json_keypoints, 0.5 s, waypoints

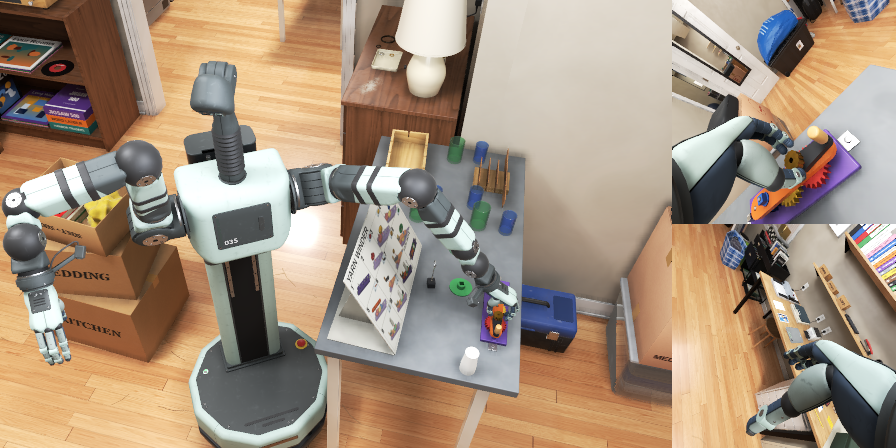R 382 -411 406, 0 0 -100, 100 0 0, 81, tips 13 -10 103, 18 89 104, 3 90 105, -11 90 102. L 421 618 71, 0 0 -100, -49 -87 0, 29, tips 11 -18 105, 20 -59 106, 5 -60 105, -8 -34 56. Base. Camera 1174 -143 1382, -66 25 -71, 33 94 1
{"right": {"points": [382.2, -410.8, 526.0, 331.8, -410.7, 406.1, 432.4, -410.8, 406.0], "thumb": [12.5, -10.4, 103.3], "index": [17.7, 89.0, 104.3], "middle": [3.3, 89.6, 105.3], "ring": [-10.5, 89.9, 102.2]}, "left": {"points": [421.3, 617.5, 191.3, 409.3, 596.5, 71.2, 433.1, 639.5, 71.4], "thumb": [11.3, -17.7, 104.9], "index": [19.7, -59.2, 105.6], "middle": [5.1, -59.6, 105.3], "ring": [-8.1, -33.8, 55.5]}, "base": [0.0, 0.0, 0.000]}

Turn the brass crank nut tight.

{"right": {"points": [381.9, -410.6, 526.1, 331.6, -410.4, 406.1, 432.2, -410.4, 406.1]}, "left": {"points": [422.3, 618.2, 191.2, 433.2, 597.2, 71.0, 411.2, 640.7, 71.3], "thumb": [13.1, -19.0, 104.3], "index": [19.6, -59.3, 105.5], "middle": [5.6, -59.6, 105.2], "ring": [-8.1, -33.8, 55.6]}, "base": [-0.1, -0.1, 0.000]}
